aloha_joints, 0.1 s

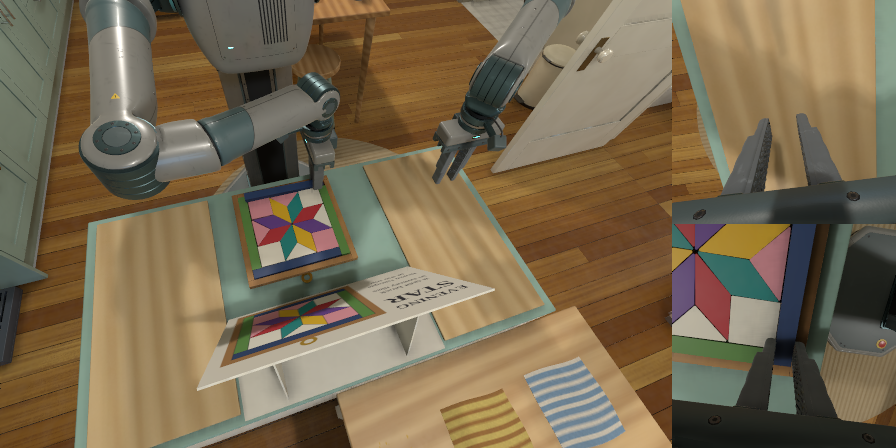R joints 83 7 -97 118 -100 87 22, 403 64 35, 0 -1 -100, -100 1 0, 20. L joints 107 61 -115 117 93 -77 53, 524 358 101, 0 0 -100, -1 -100 0, 30. Torso joints 708. Base. Camera 903 -82 701, -47 20 -86, 31 95 5
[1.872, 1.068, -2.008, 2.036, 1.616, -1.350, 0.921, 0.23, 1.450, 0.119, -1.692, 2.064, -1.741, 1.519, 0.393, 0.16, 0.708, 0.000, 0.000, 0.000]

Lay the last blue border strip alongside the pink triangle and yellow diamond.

[1.873, 1.068, -2.008, 2.036, 1.617, -1.351, 0.921, 0.23, 1.448, 0.122, -1.693, 2.069, -1.749, 1.515, 0.394, 0.23, 0.708, 0.000, 0.000, 0.000]
